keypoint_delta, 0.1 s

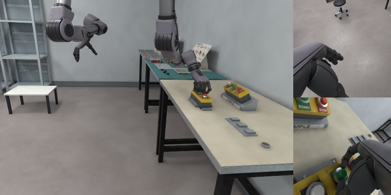R 327 349 1078, 0 100 1, 58 0 -81, 13, tips 13 27 108, 22 65 110, 5 45 63, -12 43 56, -28 41 51. L -374 188 1274, 23 92 33, 95 -28 13, 96, tips 15 12 123, 26 -105 124, 5 -106 125, -16 -106 122, -40 -102 103. Base. Camera 1211, 1 34 94, 100 -4 0

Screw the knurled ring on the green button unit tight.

R499500500498501503503501496t500498500i500502500m500500499r500500500l500500499 L500500500 B500500500
